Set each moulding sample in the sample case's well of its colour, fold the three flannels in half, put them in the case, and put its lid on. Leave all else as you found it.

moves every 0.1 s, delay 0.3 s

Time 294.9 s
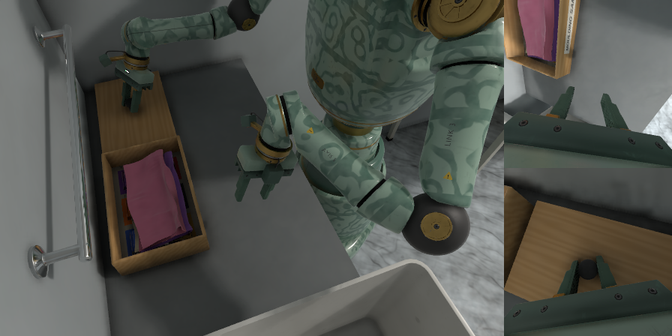C554 R411681441469589465425500566031e497634485 L500662352470594481589534529050e569617312

R501475497
R501476496
R502479496
R502481495
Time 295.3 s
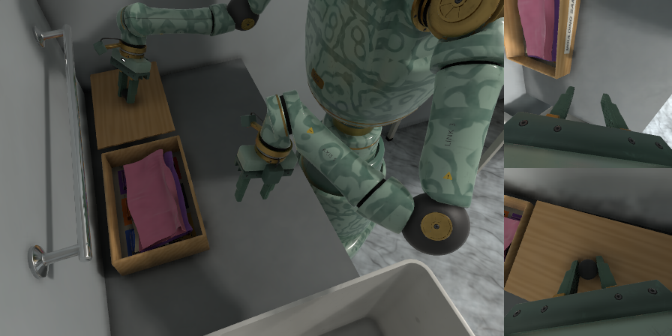C554 R412671440469589465425500566031e496634485 L500662351470594481589534529050e569617312

R503483494
R503485494
R502490497
hold
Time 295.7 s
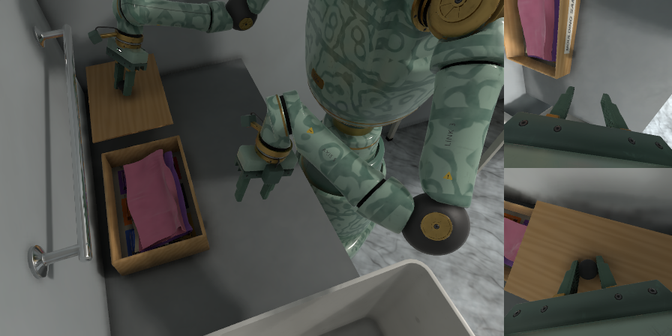C554 R412663438469589465425500566031e495633483 L500662351470594481589534529050e569617312

R500499500
hold
R501498499
R504495491
